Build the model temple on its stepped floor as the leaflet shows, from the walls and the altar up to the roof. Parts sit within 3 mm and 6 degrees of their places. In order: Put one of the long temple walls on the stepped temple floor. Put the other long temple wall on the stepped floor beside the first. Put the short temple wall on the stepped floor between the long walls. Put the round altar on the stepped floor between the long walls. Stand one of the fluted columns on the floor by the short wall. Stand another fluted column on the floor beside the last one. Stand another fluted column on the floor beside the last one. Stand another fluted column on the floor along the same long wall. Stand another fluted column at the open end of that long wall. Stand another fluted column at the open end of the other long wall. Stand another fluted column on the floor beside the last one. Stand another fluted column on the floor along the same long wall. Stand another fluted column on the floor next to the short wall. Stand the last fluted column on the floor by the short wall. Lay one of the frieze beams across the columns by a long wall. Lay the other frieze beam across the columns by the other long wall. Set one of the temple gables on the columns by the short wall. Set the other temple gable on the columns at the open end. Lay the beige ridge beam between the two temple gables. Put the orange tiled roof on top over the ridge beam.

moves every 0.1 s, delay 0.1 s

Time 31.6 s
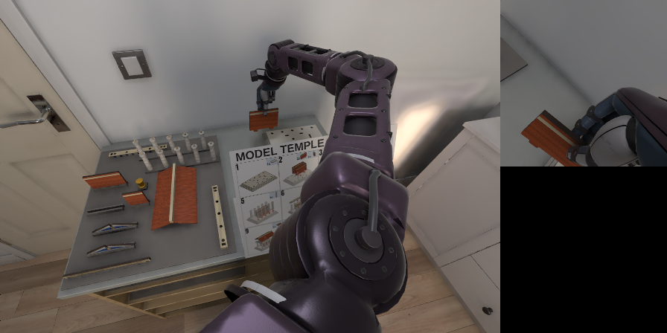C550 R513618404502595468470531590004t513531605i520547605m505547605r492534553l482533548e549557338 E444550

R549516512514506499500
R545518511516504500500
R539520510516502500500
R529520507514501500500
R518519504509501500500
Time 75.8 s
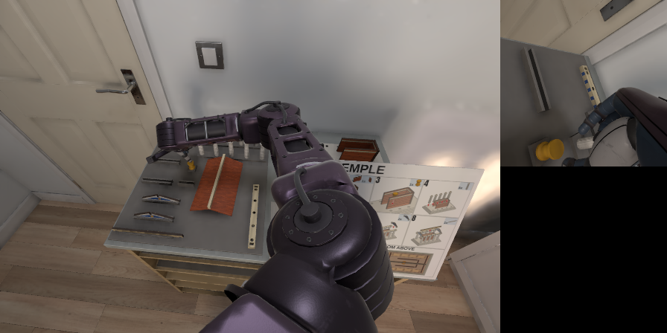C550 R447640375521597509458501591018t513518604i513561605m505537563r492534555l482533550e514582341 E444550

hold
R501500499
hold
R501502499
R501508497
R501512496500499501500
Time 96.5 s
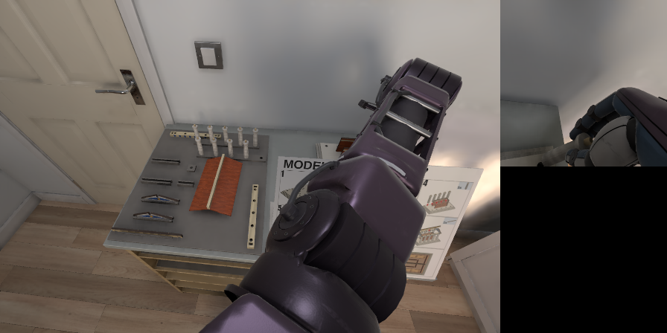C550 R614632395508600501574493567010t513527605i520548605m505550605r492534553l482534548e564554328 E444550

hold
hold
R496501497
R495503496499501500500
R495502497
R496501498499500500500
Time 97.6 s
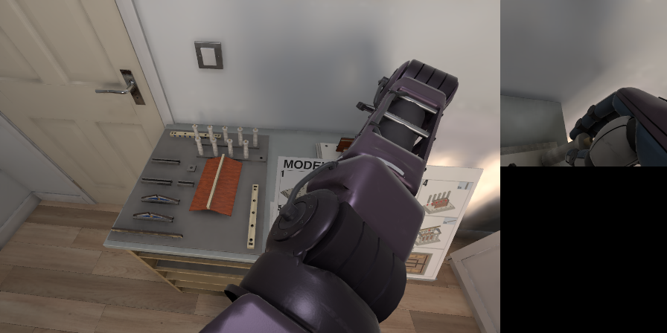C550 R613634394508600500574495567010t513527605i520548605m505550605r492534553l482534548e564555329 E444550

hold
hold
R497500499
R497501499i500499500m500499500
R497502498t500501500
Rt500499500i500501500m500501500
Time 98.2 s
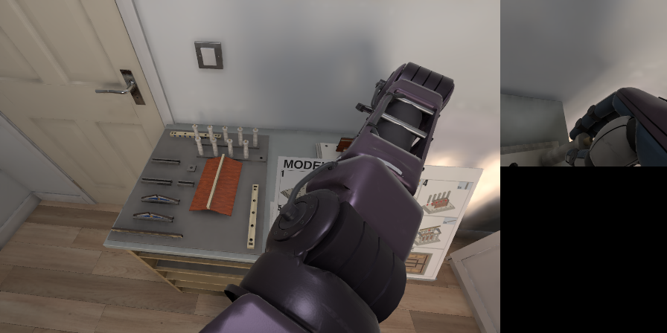C550 R613635395508600500574495567010t513527605i520548606m505550605r492534553l482534548e563556329 E444550

Rt500497500i500503500m500503500
Rt500495500i500506500m500506500
R498499499t500495500i500508500m500506500r500500501l500500501
Rr500500502
Rl500500501
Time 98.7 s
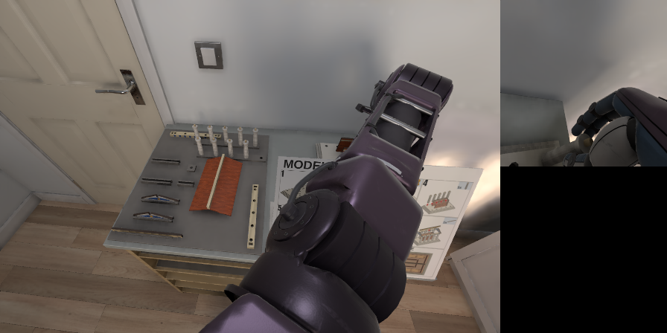C550 R613635395507600500574495567021t513522605i520555606m505556605r492534554l482534548e563556329 E444550

Rl500500501
Rl501499501
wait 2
R498494498
R498489498
R497482498
R496478498t500499500i500501500m500501500
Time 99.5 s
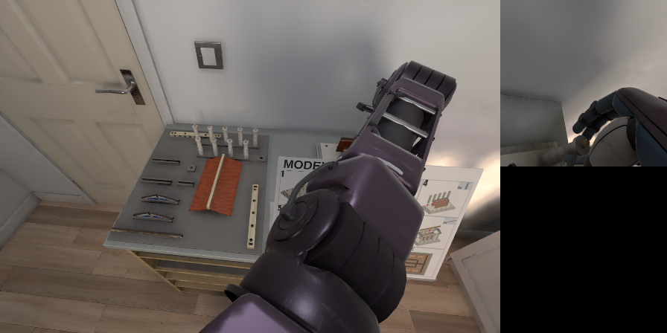C550 R613634395508600500574495567024t513521605i520557606m505557605r492534555l483533550e564555329 E444550

R486476496500498500500
R474478495501494500500
R458483495502490499500e495463495
R444490494502487500500
R437496494501486500500
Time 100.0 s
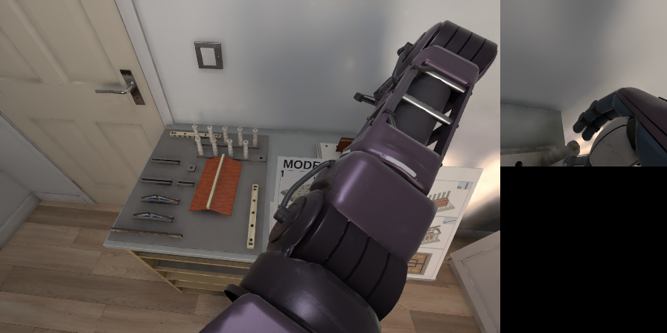C550 R604623394509600501569493572026t512520605i520558606m505558605r492534555l483533550e564540326 E444550

R437500493501486501500
R438502494501486501500
R439503494501486501500
R439504495500487500500
R440505495500487500500
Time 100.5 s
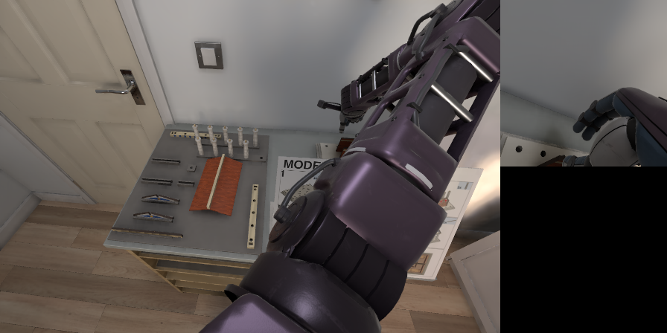C550 R573623391508600506549491587026t512520605i520558606m505558605r492534555l483533550e565532323 E444550

R440505496500487501500
R440505496500487501500
R440504496500487501500
R440504495500487501500
R440503496500487500500
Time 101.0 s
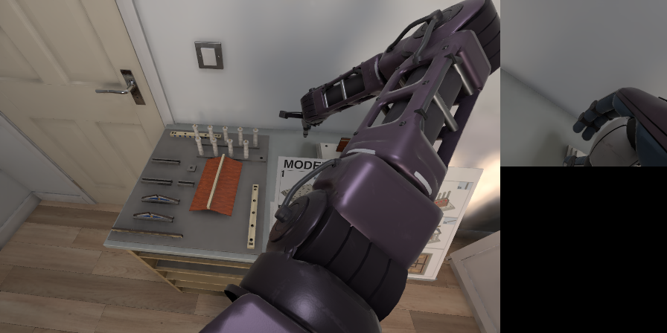C550 R542625389506600507528491595026t512520605i520558606m505558605r492534555l483533550e564536326 E444550

R440502496499487500500
R440502496499487500500
R441501496499486500500
R445499497500487500500
R451499497500488501500
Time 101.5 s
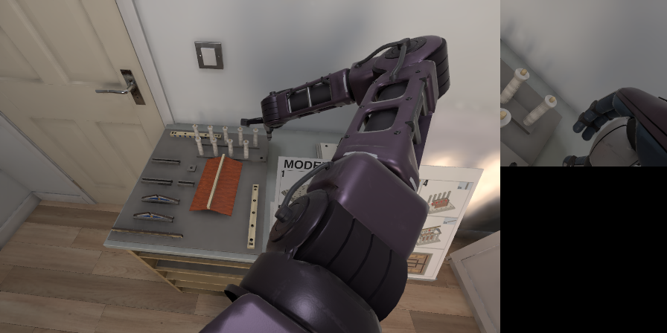C550 R512627388505600507505493600026t512520605i520558606m505558605r492534555l483533550e559549332 E444550

R463502497500491501500
R474505498499494500500
R487504499500497500500
hold
hold
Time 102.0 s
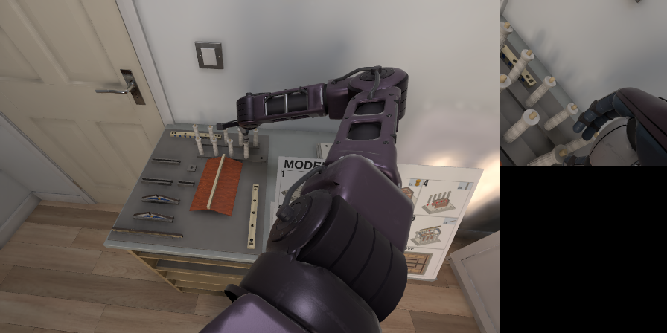C550 R495628387504600507491494599026t512520605i520558606m505558605r492534555l483533550e554560335 E444550

hold
hold
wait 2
R501500499
hold
hold
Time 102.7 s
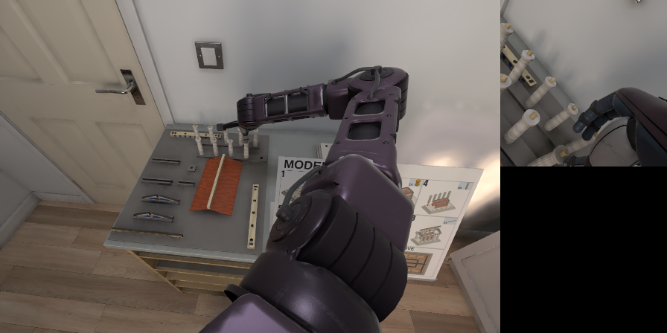C550 R495628387503600507491493599026t512520605i520558606m505558605r492534555l483533550e554560335 E444550

hold
R499508499
R499517499
R499522499
R500520499t500506500i500494500m500495500
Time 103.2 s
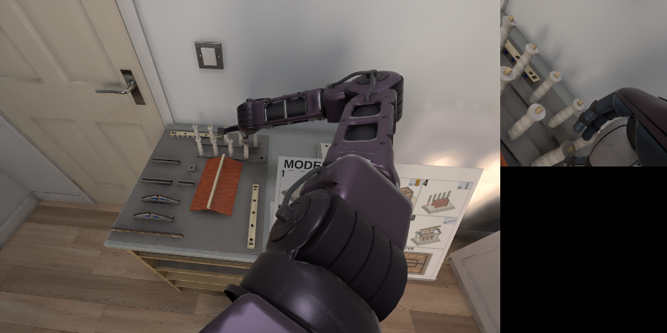C550 R495632387503600507491493599026t512520605i520558606m505558605r492534555l483533550e554562336 E444550

R500514499
R500507499t500506500i500493500m500495500
R499503499t500505500i500493500m500495500
Rt500505500i500493500m500495500
Rt500505500i500493500m500495500
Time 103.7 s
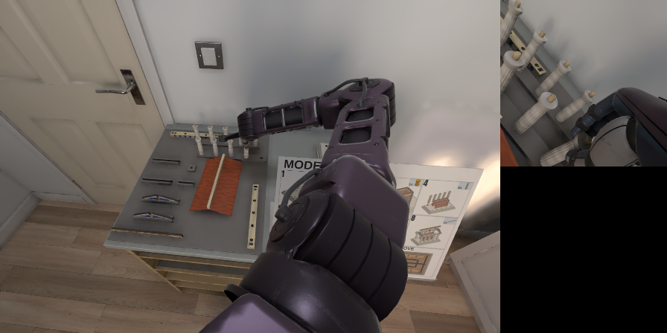C550 R495638387503600507491493599011t513527605i520550606m505551606r492534555l483533550e552566336 E444550

Rt500502499i499497499m500499499
Rt501504498i499497498m500499499r500500499
Rl500500499
Rr500500498
R499496499l500501499
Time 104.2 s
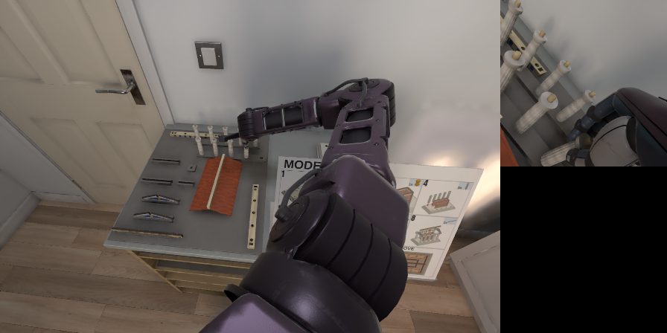C550 R495638387503600507491493599009t513528604i520547606m505550605r492534554l482533549e552566336 E444550

R499490499i499498500l500501499
R501480499499502500500
R503470500498504500500
R512466503496508500500i500498499
R525468507496513501500t500503500
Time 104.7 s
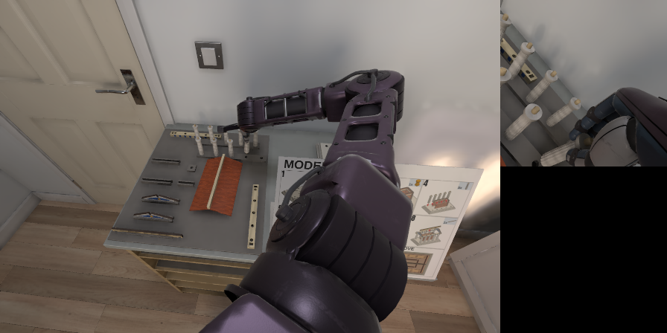C550 R496629387503600505495495600009t513528604i520548606m505550605r492534553l482534548e554562335 E444550

R538475510497516501500
R548484510500517500500
R553490509502516499500
R554493509503515499500
R554496508504514499500
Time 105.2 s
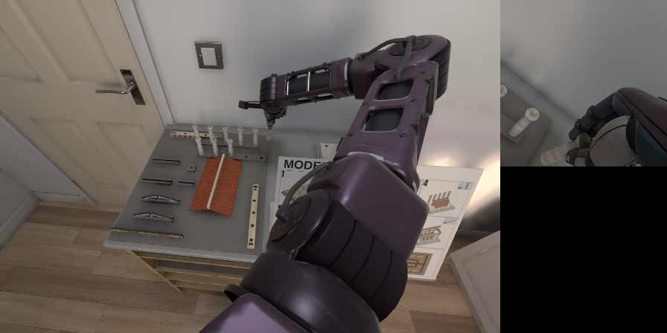C550 R518620392503600503522496597009t513528605i520547606m505550605r492534553l482534548e560547331 E444550

R554498507505514498500
R554499507506513497500
R554500507506513497500
R554501506505513497500
R554501504505513497500
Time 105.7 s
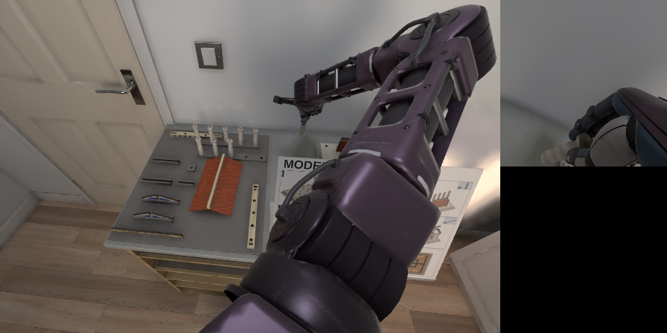C550 R547619397508599511545487589009t513528605i520547606m505550605r492534553l482534548e563538326 E444550

R553502503504513497500
R553503503503514497500
R554504503502514497500
R554505502501515498500
R553507500499515500500
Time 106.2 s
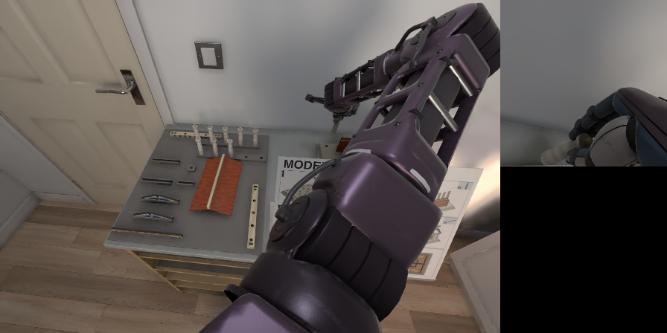C550 R575621399515598513564480575009t513528605i520547606m505550605r492534553l482534548e564537325 E444550

R553509498498516502500
R548512495496516503500
R540514494495514505500
R528516494495511505500
R516517496496507504500
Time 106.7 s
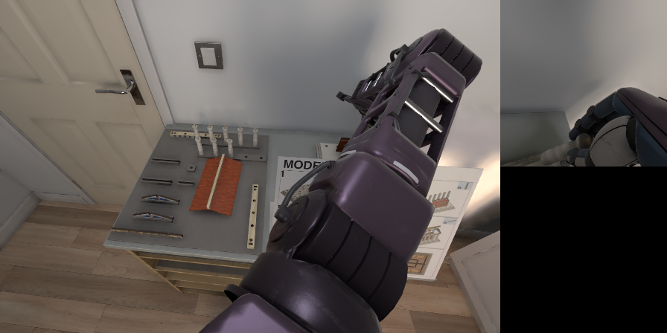C550 R600627397511599503582489556009t513528605i520547606m505550605r492534553l482534548e563545328 E444550

R506514496497504503500
R501506498499502501500
hold
R498499499
hold
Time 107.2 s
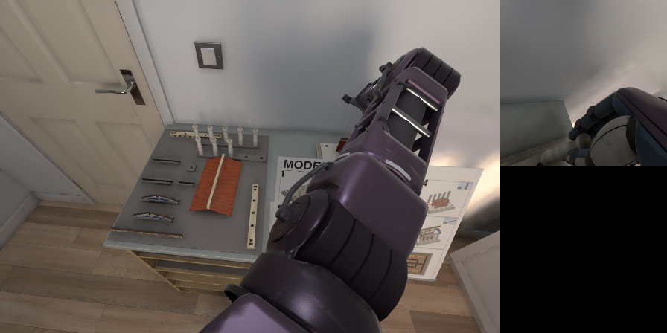C550 R603632396508600500585493552009t513528605i520547606m505550605r492534553l482534548e562551330 E444550

hold
hold
R498499498
R497499498
hold
hold
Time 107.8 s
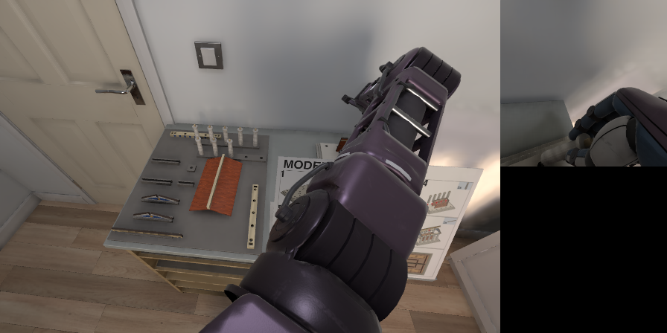C550 R603632396508600500585493552009t513528605i520547606m505550605r492534553l482534548e562551330 E444550

hold
R497501499497500499500
R496503498495501499500
R496503498496501499500
R498501499
R498501499
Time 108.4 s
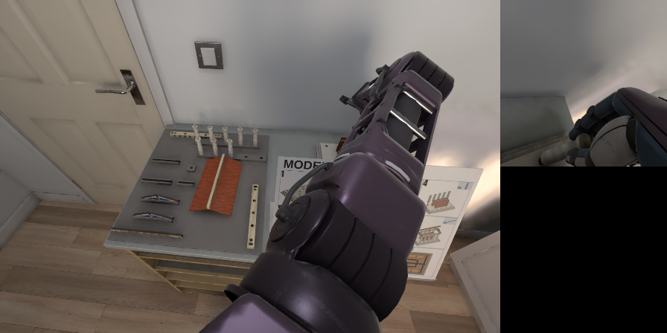C550 R602633396509599495586495551009t513528605i520547606m505550605r492534553l482534548e562553330 E444550

R498501498
R499502498
R499502499
hold
R498500499
